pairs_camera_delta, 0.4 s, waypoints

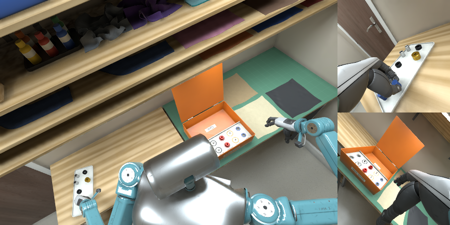R 536 100 937, 16 54 83, -55 -65 53, 96, tips 15 -12 123, 21 106 124, 4 106 125. L -489 524 1141, 4 39 92, 98 15 -11, 10, tips 15 -34 124, 21 -58 125, 4 -59 125. Base. Camera 1178, -16 -54 -83

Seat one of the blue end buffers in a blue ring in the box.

R: rotation rx=+0.1 ry=+0.0 rz=+0.1 | L: position x=-2 y=-6 z=-9 grip=-10 thumb thumb_x=+2 thumb_y=-19 thumb_z=-7 index index_x=-1 index_y=+12 index_z=-5 middle middle_x=+0 middle_y=+7 middle_z=-3 | base forward=+0 left=+0 turn_left=+0.0
